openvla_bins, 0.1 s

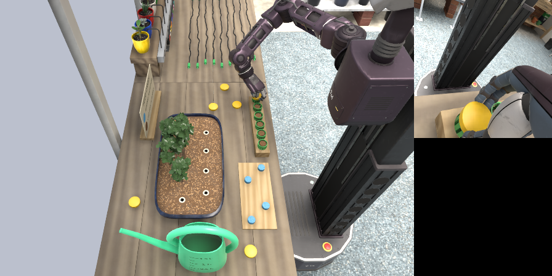R 221 -190 1369, 10 51 86, 72 56 -42, 35, tips 13 15 105, 20 61 105, 6 63 106, -8 33 50, -18 34 44. Base. Camera 1060, -1 -60 -80

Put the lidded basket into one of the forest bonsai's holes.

128 121 119 128 128 128 64 128 129 127 128 128 128 128 128 128 128 129 127 128 128 128 128 128 128
